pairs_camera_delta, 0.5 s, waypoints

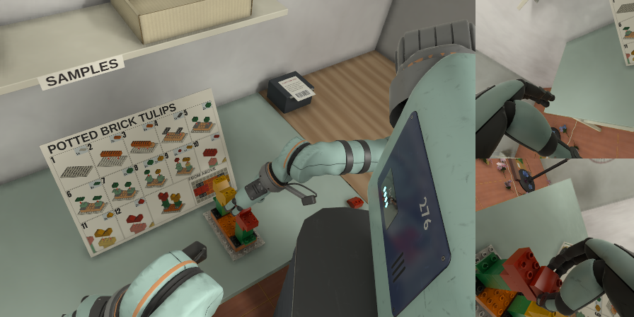R 8 109 863, -21 34 92, -86 37 -34, 25, tips 10 18 104, 20 56 105, 5 57 105. L -159 222 485, -4 66 75, 99 14 -7, 81, tips 13 10 103, 18 -89 104, 3 -90 105. Base. Camera 1630, 4 -66 -75

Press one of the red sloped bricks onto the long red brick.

R: position x=+1 y=+8 z=+7 rotation rx=+0.0 ry=+0.1 rz=-0.1 grip=-15 thumb thumb_x=+5 thumb_y=+35 thumb_z=-14 index index_x=-2 index_y=-16 index_z=-6 middle middle_x=-1 middle_y=-17 middle_z=-8 | L: position x=+0 y=+0 z=+0 rotation rx=-0.1 ry=+0.0 rz=+0.0
